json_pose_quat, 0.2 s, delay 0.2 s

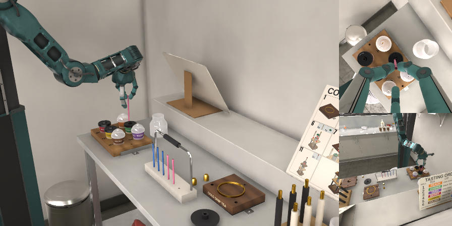R 80 514 199, -17 30 -94, 99 2 -17, 35, tips 0 -10 153, 10 6 154, -48 28 152. Base. Camera 1189 -642 736, -57 74 -36, 80 60 -3
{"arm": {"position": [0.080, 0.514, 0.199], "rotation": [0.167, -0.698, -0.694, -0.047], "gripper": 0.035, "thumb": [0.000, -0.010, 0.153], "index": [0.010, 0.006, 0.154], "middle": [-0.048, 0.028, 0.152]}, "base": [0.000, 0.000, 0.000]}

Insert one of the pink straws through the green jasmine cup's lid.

{"arm": {"position": [0.082, 0.515, 0.194], "rotation": [0.160, -0.697, -0.697, -0.060], "gripper": 0.020, "thumb": [0.000, -0.008, 0.152], "index": [0.006, 0.004, 0.152], "middle": [-0.048, 0.028, 0.153]}, "base": [0.000, 0.000, 0.001]}
